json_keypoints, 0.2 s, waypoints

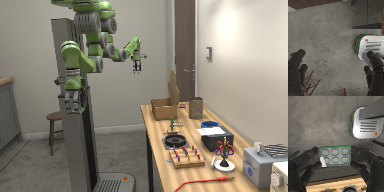R 80 -470 1023, -1 0 -100, 0 100 0, 65, tips 18 -43 146, 18 38 146, -18 40 146, -18 -41 147. L 226 597 1035, 0 0 -100, 0 -100 0, 126, tips 18 74 147, 18 -74 147, -18 -74 147, -18 74 147. Base. Camera 488 -1437 1315, -10 96 -24, 99 9 -5
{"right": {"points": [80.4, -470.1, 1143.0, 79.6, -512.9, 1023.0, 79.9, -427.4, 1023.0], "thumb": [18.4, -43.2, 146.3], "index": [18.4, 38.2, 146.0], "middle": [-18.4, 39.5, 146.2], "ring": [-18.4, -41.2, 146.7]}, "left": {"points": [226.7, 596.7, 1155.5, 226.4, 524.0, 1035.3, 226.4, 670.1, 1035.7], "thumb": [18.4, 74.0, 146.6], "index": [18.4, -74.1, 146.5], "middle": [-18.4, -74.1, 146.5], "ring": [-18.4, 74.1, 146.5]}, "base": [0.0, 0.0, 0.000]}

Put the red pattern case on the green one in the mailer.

{"right": {"points": [80.3, -469.0, 1143.5, 79.6, -504.8, 1023.6, 79.8, -434.1, 1023.3], "thumb": [18.4, -36.9, 145.7], "index": [18.4, 24.3, 143.6], "middle": [-18.4, 23.1, 143.6], "ring": [-18.4, -22.2, 143.8]}, "left": {"points": [226.7, 597.7, 1155.0, 226.4, 524.8, 1034.9, 226.4, 670.9, 1035.1]}, "base": [1.4, -9.6, -0.003]}
